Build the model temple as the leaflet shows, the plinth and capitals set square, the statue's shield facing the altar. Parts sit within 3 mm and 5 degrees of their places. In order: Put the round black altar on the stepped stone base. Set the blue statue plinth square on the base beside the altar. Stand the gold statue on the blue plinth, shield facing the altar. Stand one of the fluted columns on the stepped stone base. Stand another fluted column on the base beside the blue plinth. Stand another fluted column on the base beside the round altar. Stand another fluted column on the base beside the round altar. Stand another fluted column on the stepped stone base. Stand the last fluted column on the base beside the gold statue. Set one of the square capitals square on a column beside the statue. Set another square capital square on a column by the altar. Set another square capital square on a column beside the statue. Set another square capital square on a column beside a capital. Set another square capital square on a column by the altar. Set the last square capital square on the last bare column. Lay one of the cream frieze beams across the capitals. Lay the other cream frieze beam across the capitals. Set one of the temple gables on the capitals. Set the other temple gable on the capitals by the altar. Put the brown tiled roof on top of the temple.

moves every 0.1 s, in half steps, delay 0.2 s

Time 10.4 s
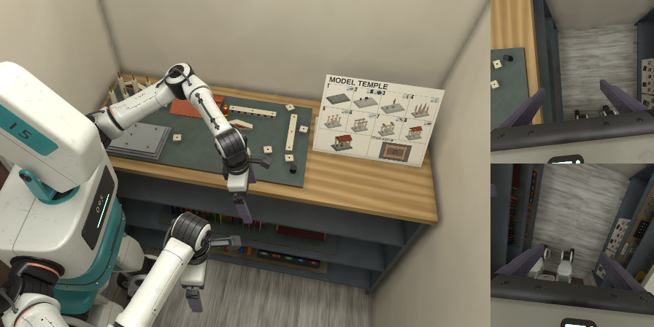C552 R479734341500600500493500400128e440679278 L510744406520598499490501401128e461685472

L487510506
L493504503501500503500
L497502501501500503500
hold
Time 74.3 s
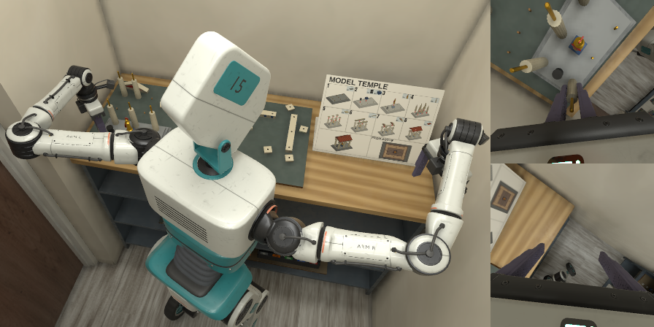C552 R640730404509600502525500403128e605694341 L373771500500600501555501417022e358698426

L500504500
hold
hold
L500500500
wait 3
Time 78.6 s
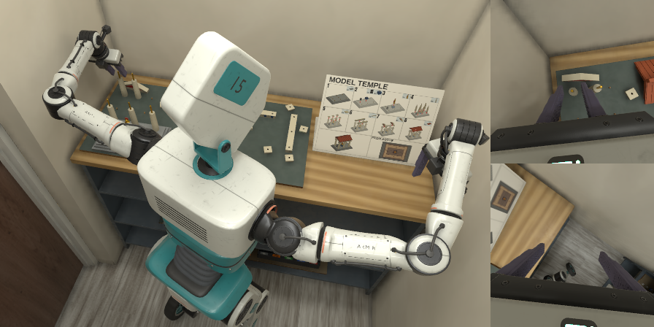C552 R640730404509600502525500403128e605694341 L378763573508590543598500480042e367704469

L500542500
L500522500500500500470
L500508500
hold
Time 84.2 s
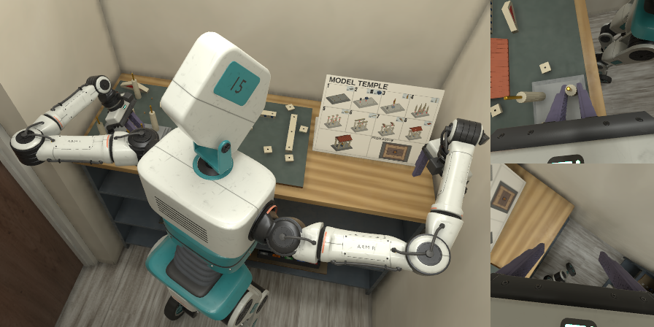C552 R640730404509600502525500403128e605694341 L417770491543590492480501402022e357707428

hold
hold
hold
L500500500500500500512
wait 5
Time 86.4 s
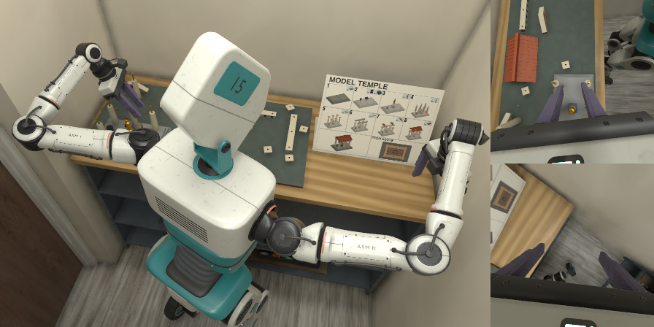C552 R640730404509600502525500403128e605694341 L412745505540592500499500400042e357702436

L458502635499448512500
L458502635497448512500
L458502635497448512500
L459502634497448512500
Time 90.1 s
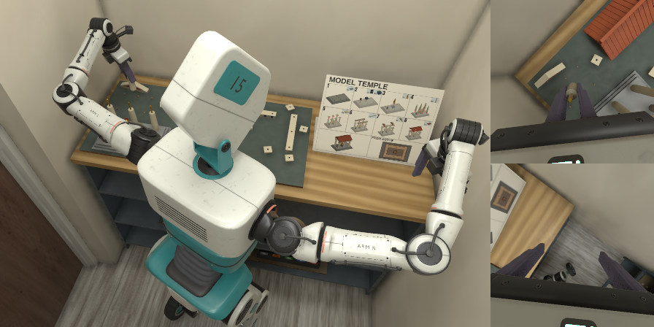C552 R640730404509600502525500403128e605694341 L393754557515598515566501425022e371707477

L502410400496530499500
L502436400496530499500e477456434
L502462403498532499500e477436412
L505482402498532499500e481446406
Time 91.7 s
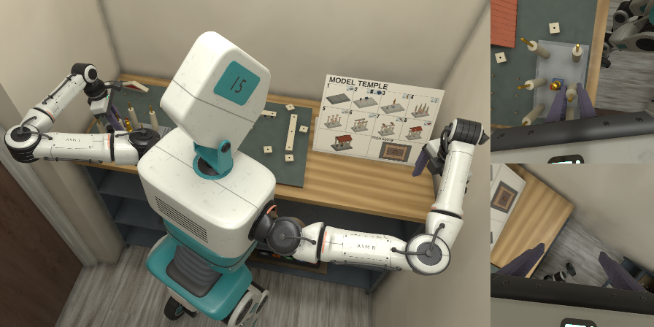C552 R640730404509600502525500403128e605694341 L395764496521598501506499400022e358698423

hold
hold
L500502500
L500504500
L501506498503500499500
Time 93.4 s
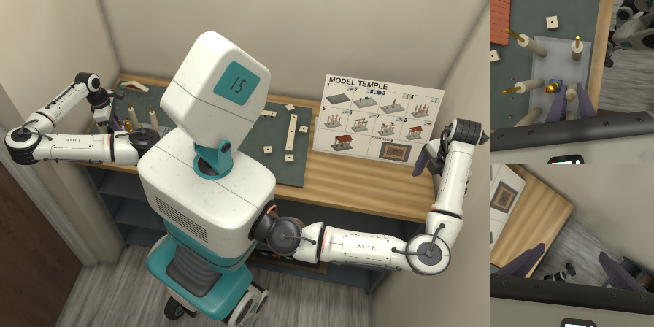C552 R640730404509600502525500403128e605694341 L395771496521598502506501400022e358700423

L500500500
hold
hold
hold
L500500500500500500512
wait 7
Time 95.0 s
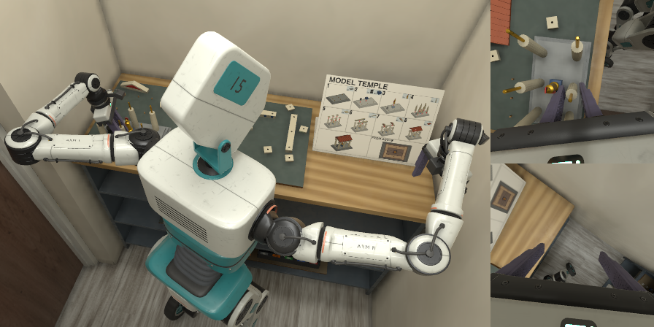C552 R640730404509600502525500403128e605694341 L395771496521598502506501400034e358700422

L503422502
L512406503
L530408508498502499515
L560430514
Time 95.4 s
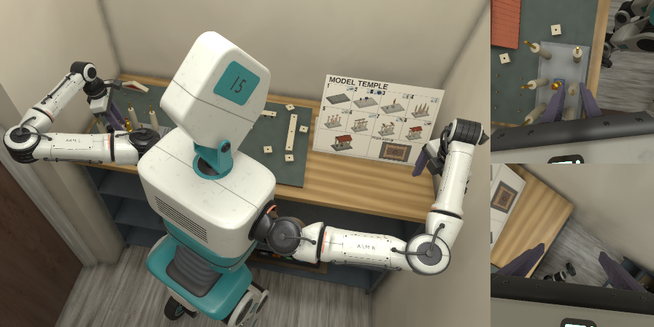C552 R640730404509600502525500403128e605694341 L395758496521598503506501400034e358698422

L589456521
L610482526499502502500
L620502530
L621524531498502499500e518518618
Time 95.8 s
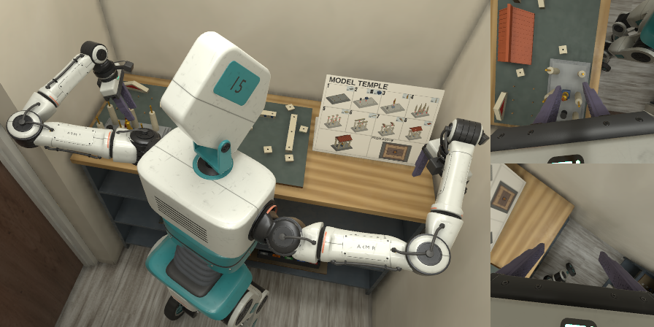C552 R640730404509600502525500403128e605694341 L410744499521598502506501400049e358694432

L611546528499502497500
L588570523
L563588513
L533598508
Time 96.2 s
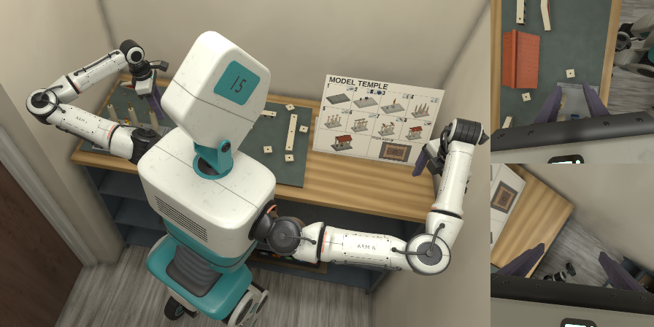C552 R640730404509600502525500403128e605694341 L435751506520598501504500400049e362696457

L512596503
L500582500
L497562501
L497538501
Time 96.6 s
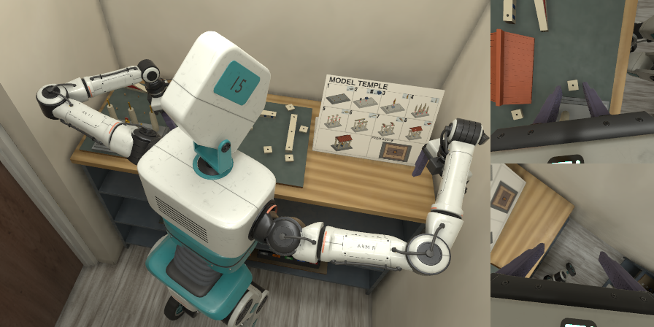C552 R640730404509600502525500403128e605694341 L442772507521598500504500400049e365699465

L500518500
hold
hold
L500506500500502500500
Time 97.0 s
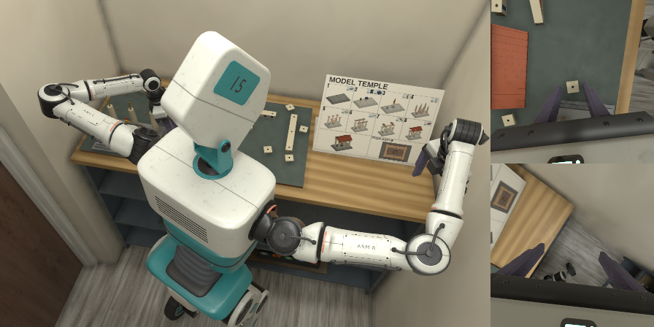C552 R640730404509600502525500403128e605694341 L441779507521598501504500400049e366699466

L500516500
L500530500
L498538499
L500532500
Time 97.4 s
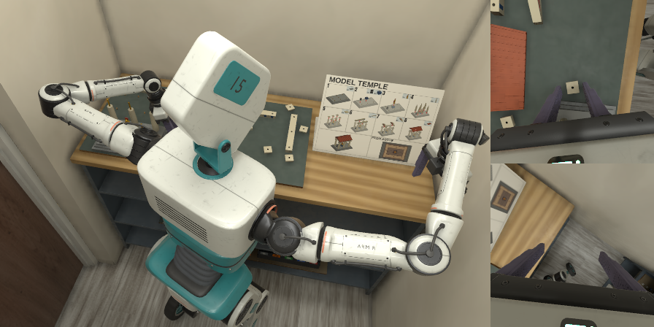C552 R640730404509600502525500403128e605694341 L441781507521598501503500400049e366699466

L500520500500500500470
L500510500
hold
hold
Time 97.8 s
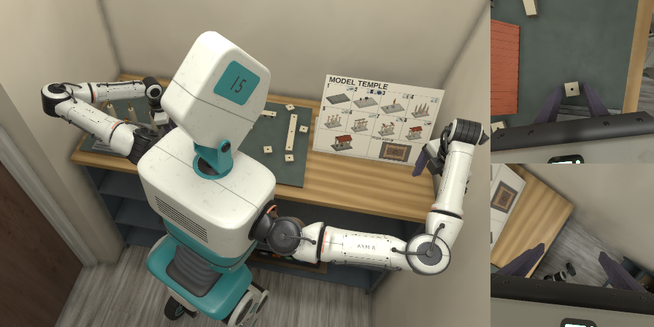C552 R640730404509600502525500403128e605694341 L441787507521598500503500400049e366700468

hold
hold
L500498500
L500494500
L500486500
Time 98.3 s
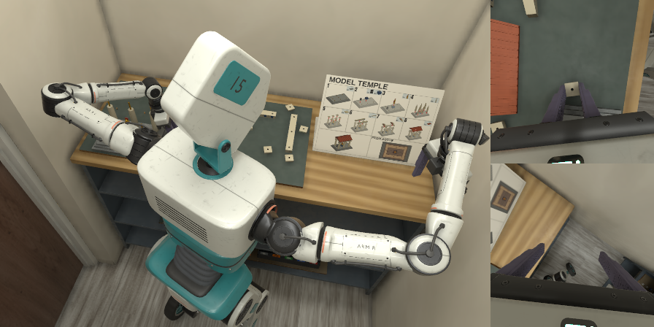C552 R640730404509600502525500403128e605694341 L441788507521598501503500400030e367700468

L500468500
L500446500
L500426500
L498412499
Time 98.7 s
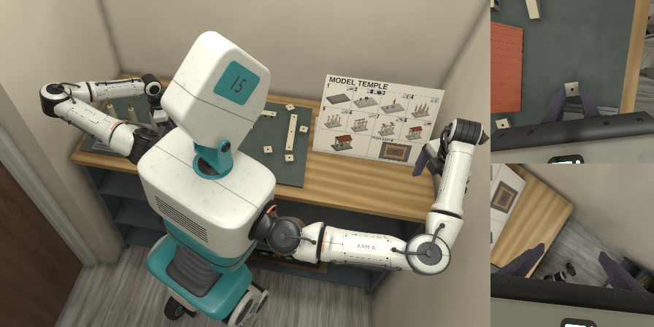C552 R640730404509600502525500403128e605694341 L441782507521598501503500400030e366699467

L488406497e492500483
L473404494500504500500e489498473
L446406488500508500500
L421410481497512501500
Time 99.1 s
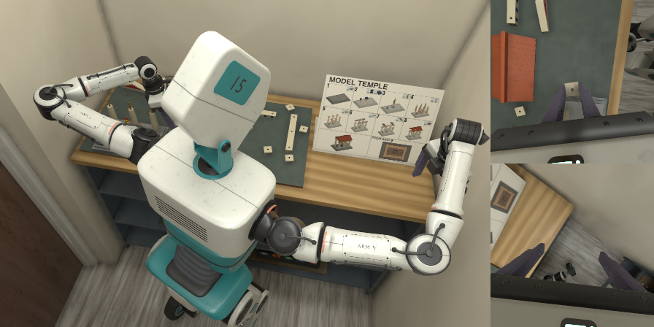C552 R640730404509600502525500403128e605694341 L439763506521598501503501400030e364698463

L401424475497514501500
L390444474499516502500
L386468472500516500500
L388488473499516502500
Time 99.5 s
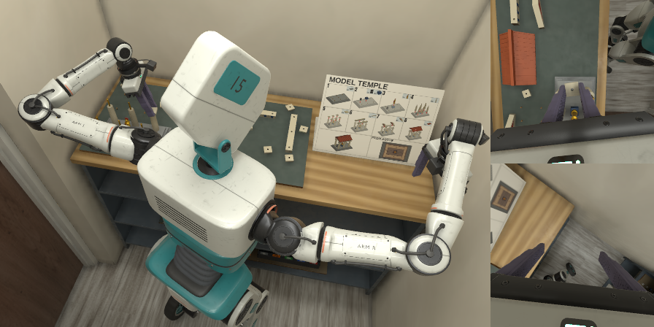C552 R640730404509600502525500403128e605694341 L421745502521598499494501400030e360694449

L403504476499514502500
L421516481499512502500
L450520488
L474516495499504502500
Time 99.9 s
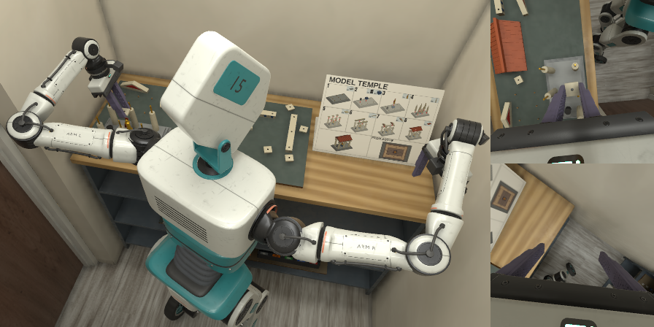C552 R640730404509600502525500403128e605694341 L399743497522598497483501402030e358694432

L490510501
L497504501
hold
hold
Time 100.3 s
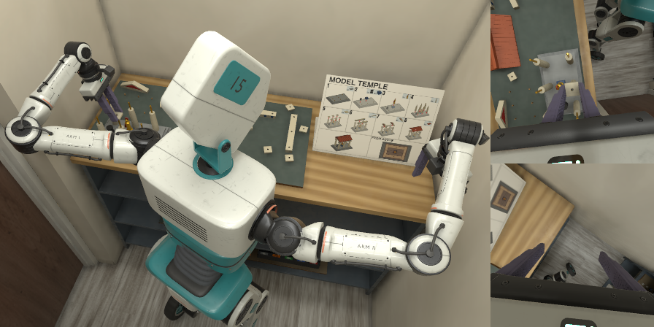C552 R640730404509600502525500403128e605694341 L394746496521598496480500402030e358695428

hold
L500504500
L500506500
L500508500
L500508500
L500508500502500501500
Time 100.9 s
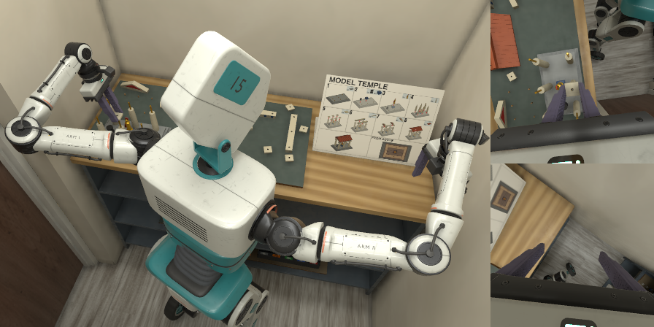C552 R640730404509600502525500403128e605694341 L394746496521598496480500402030e358695428

L500510500
L500510500
L500510500
L500512500
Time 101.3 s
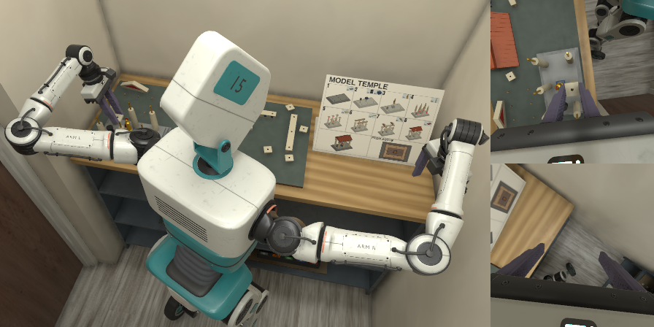C552 R640730404509600502525500403128e605694341 L394748495520598496480500402030e358696428

L500512500
L500510500
L500510500
L500512500
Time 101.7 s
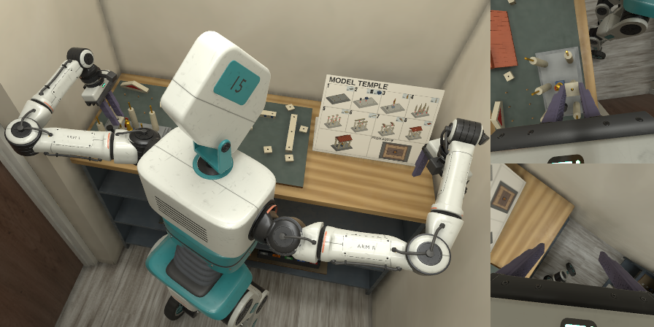C552 R640730404509600502525500403128e605694341 L394751495520598496480500402030e358696427

L500512500
L500510500e499508502
L499510502
L500510500
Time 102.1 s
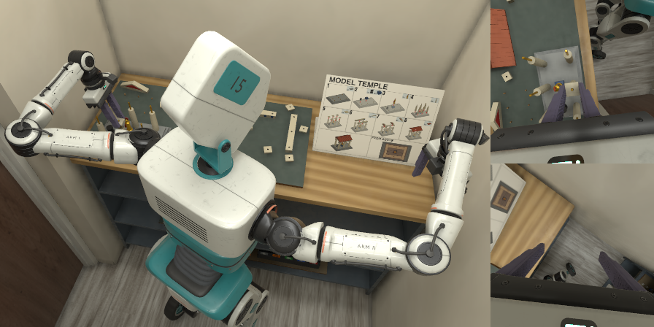C552 R640730404509600502525500403128e605694341 L394753495520598496480500402030e358697427

L500512500
L500512500
L500510500
L500510500
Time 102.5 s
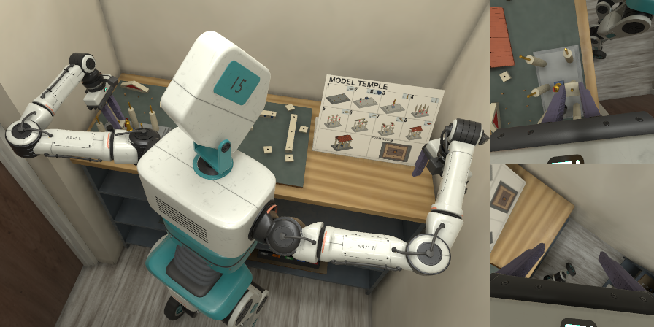C552 R640730404509600502525500403128e605694341 L394756495520598496480500402030e358698427

L500510500
L500506500
hold
hold
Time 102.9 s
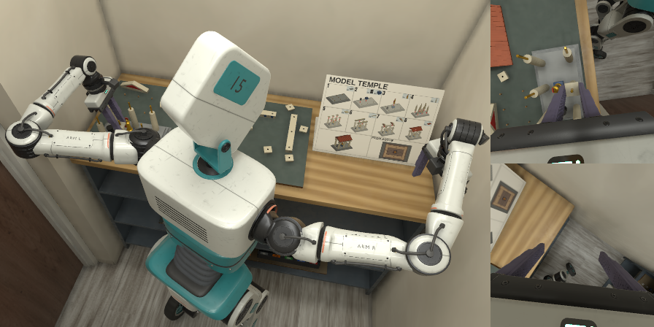C552 R640730404509600502525500403128e605694341 L394758495520598496480500402030e358698427

L500500500
hold
hold
hold
L500500500500500500511
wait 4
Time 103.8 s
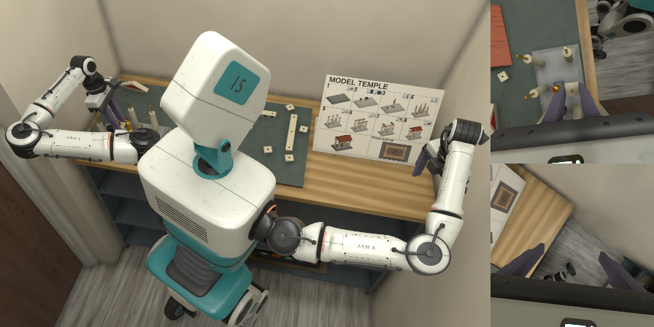C552 R640730404509600502525500403128e605694341 L394758495520598496480500402038e358698427

hold
L500498500
L500494500
L501480503
L503456509500498500500
L510440521500496500500
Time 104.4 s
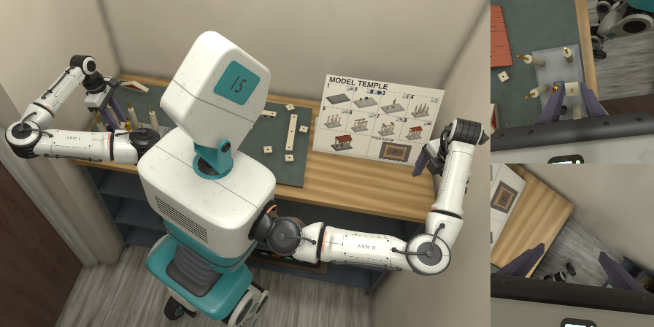C552 R640730404509600502525500403128e605694341 L394757495520598496480500402041e358698427

L519438539500494500500
L529450558498492499508
L534472571498488499500
L536492579500488500500
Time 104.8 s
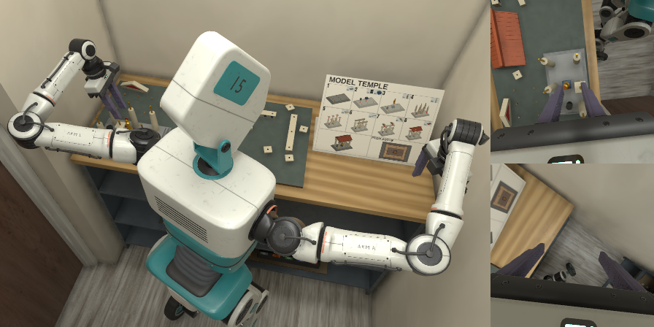C552 R640730404509600502525500403128e605694341 L397744502520598497483501401041e358696433

L538508580502488501500
L538526580500488500500
L538548580500486500500
L538568580503486499500
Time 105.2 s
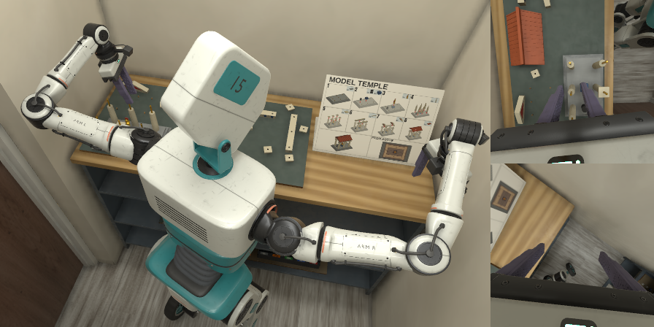C552 R640730404509600502525500403128e605694341 L405743519521598498492500400041e361696452

L538582580503488499500
L538590580502488501500
L538592580502488501500
L534588575503488499500
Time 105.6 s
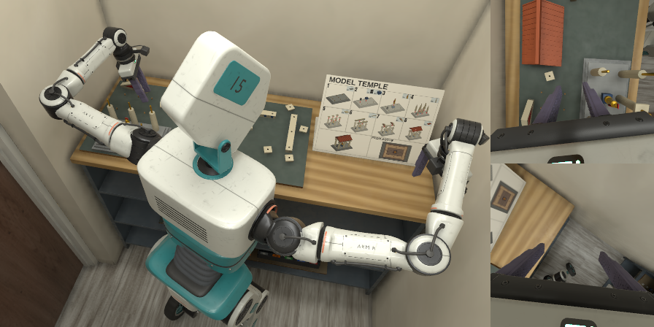C552 R640730404509600502525500403128e605694341 L414759536521598499502499400049e366702467

L529574565503490499500
L522554551503492502500
L512530532503494502500
L504512515
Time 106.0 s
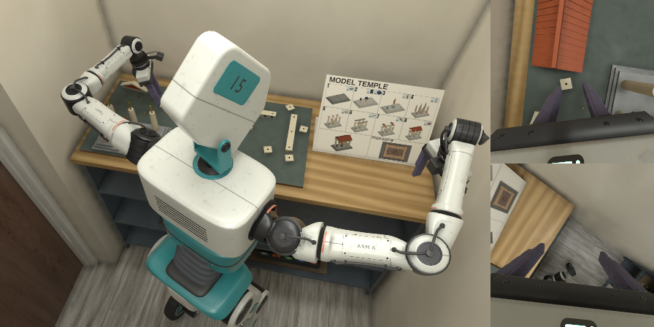C552 R640730404509600502525500403128e605694341 L421776551521598501510499400049e375711481

L501504506
hold
hold
hold
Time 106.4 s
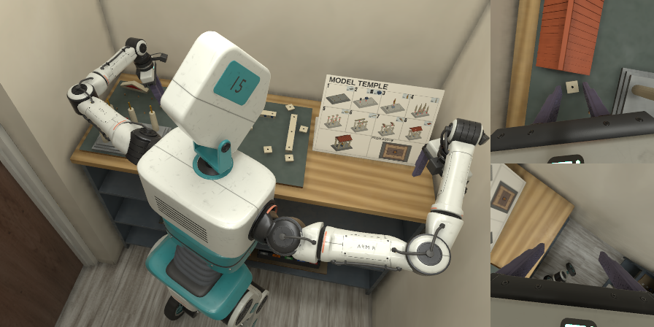C552 R640730404509600502525500403128e605694341 L422779554521598502512500401049e377714484

L500506500
L500514500
L500528500
L500538500
L500534500
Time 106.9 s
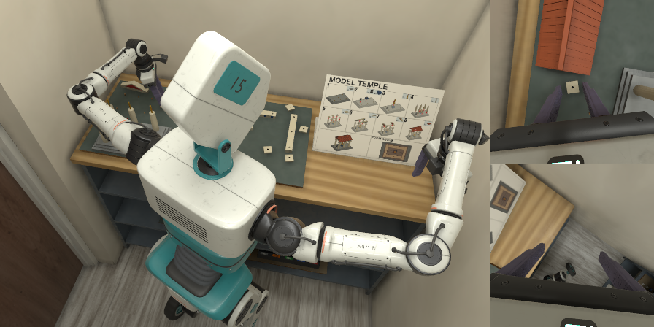C552 R640730404509600502525500403128e605694341 L422781554520598503512500401049e377714484

L500520500500498500470
L500510500
hold
hold
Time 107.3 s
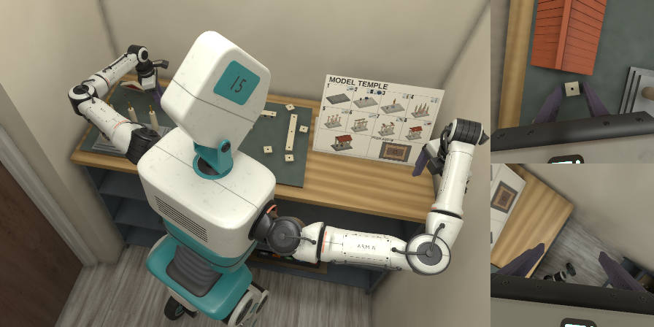C552 R640730404509600502525500403128e605694341 L422787554520598503512500401049e378715484

hold
hold
L500498500
L500492500
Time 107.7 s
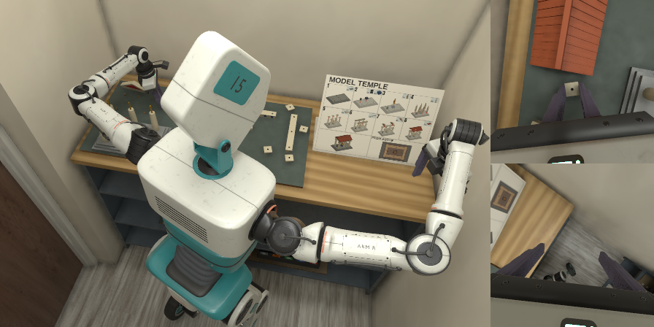C552 R640730404509600502525500403128e605694341 L422788555520598503513500401030e378715484

L498482499
L492458494500494500500
L482432488500486500500
L463410473500470500500
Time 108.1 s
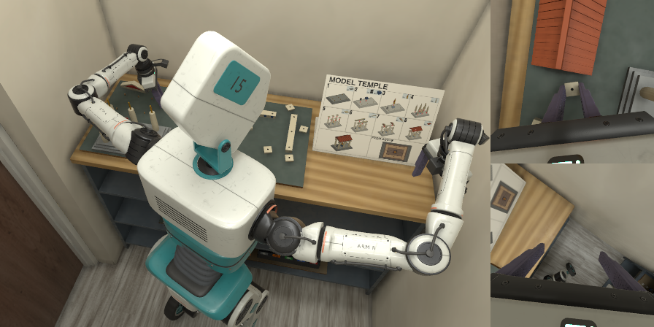C552 R640730404509600502525500403128e605694341 L422785554520598503513500401030e377715484

L444398458498452499500
L429394448498440499500e451446422
L422398443498436499500
L419412441498434499500
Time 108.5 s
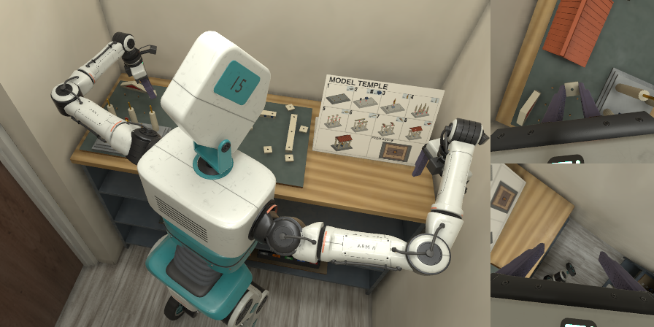C552 R640730404509600502525500403128e605694341 L412765548519598509540501408030e370706475

L419428441498434499500
L418456443498434499500
L418480443497434501500
L427494447497440501500
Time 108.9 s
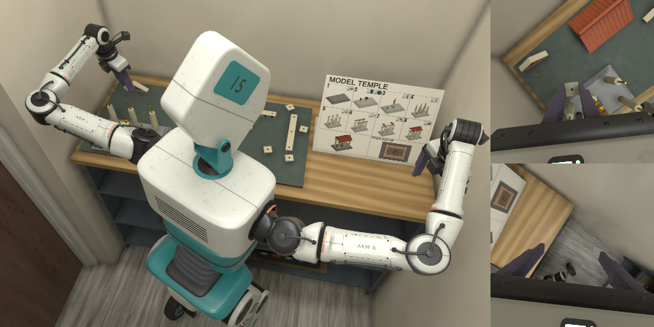C552 R640730404509600502525500403128e605694341 L395747535513598517579501439030e362696456

L441498456500452500500
L461502472500470500500
L480502487498484499500
L493502496
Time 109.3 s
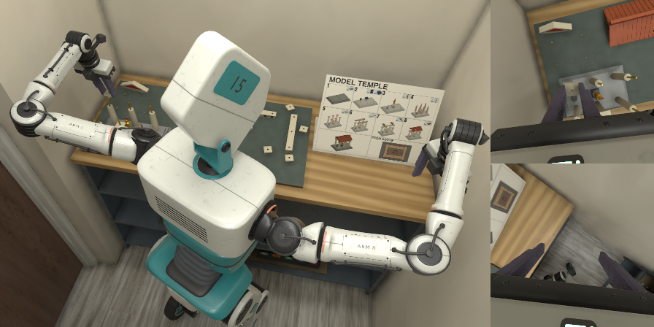C552 R640730404509600502525500403128e605694341 L380745524505598521597500476030e360690439

L498500499499498502500
hold
hold
hold
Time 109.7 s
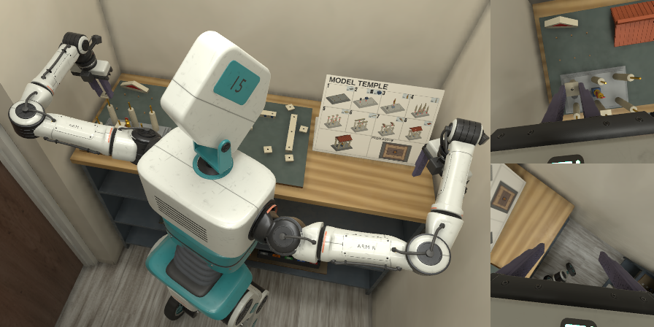C552 R640730404509600502525500403128e605694341 L379746523504598520598500480030e360689437

L499504502
L497508501
L497508501
L498508499
L500508500
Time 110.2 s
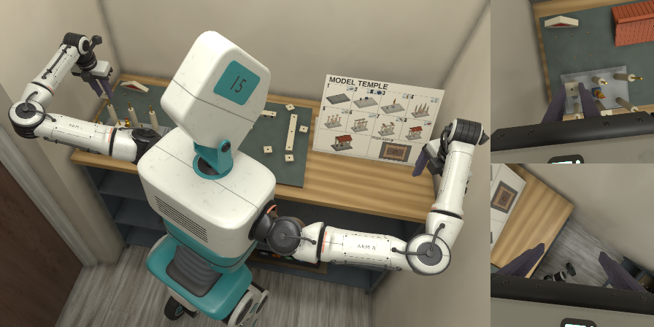C552 R640730404509600502525500403128e605694341 L378746523504598520598500480030e360689437

L500510500
L500512500
L500512500
L500510500
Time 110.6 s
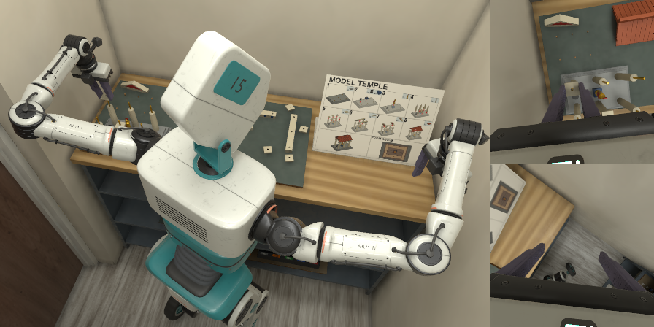C552 R640730404509600502525500403128e605694341 L378748523504598520598500480030e360689437

L500510500
L500510500
L500510500
L500512500
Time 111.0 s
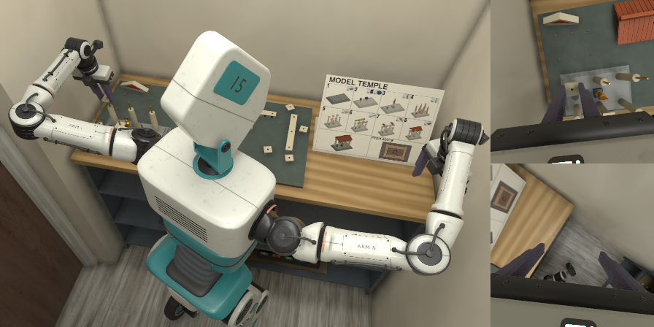C552 R640730404509600502525500403128e605694341 L378751523504598520598500480030e360690436

L500512500
L500510500
L500510500
L500512500
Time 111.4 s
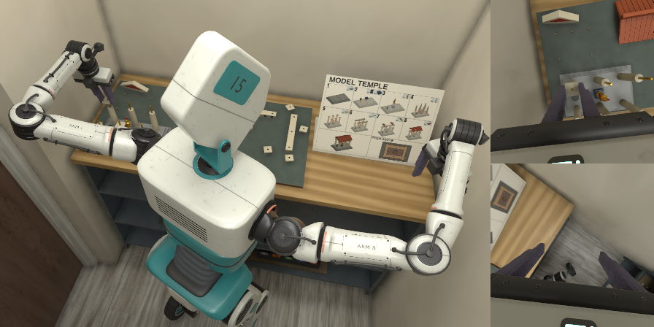C552 R640730404509600502525500403128e605694341 L378753523504598520598500480030e360690436

L500512500
L500510500
L500510500
L500512500
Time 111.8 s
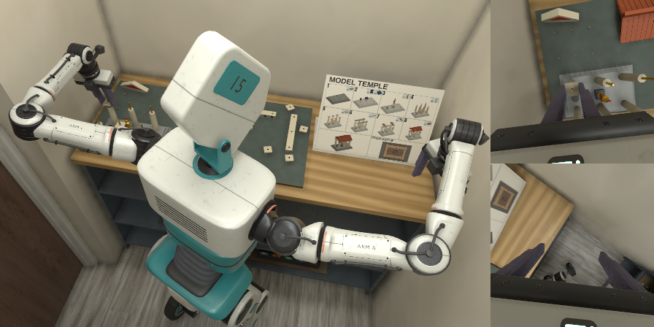C552 R640730404509600502525500403128e605694341 L378756523504598520598500480030e359690436

L500510500
L500506500
hold
hold
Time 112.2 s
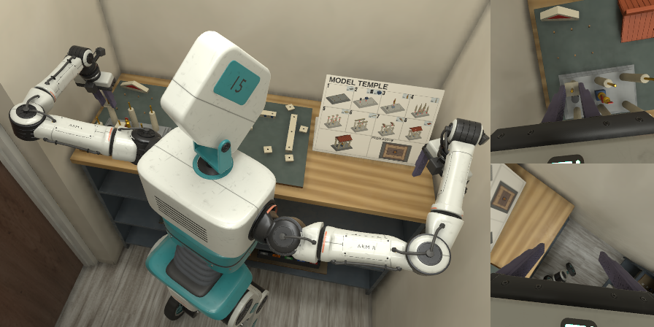C552 R640730404509600502525500403128e605694341 L378758523504598520598500480030e359690436

L500500500
hold
hold
hold
L499500502500500500511
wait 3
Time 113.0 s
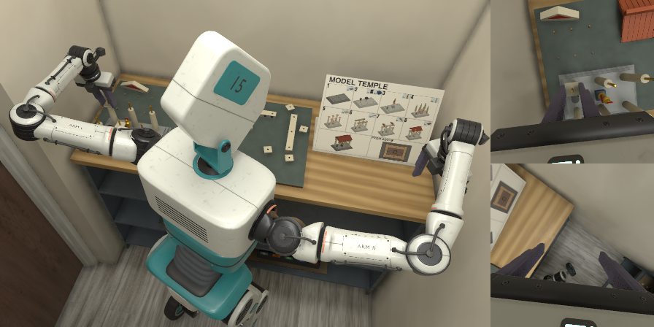C552 R640730404509600502525500403128e605694341 L378758524504598520598500480032e359690436

hold
L501496498
L503484499
L508462498
L522448496500504500500
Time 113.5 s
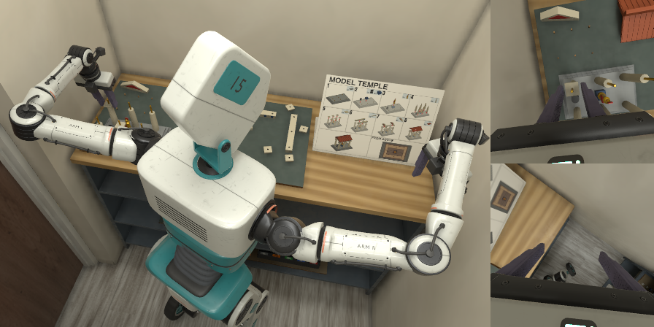C552 R640730404509600502525500403128e605694341 L378757523504598520598500480041e359690436

L547446491500512500500
L572456486500518500500
L594474481500524500500
L605490479500526500500
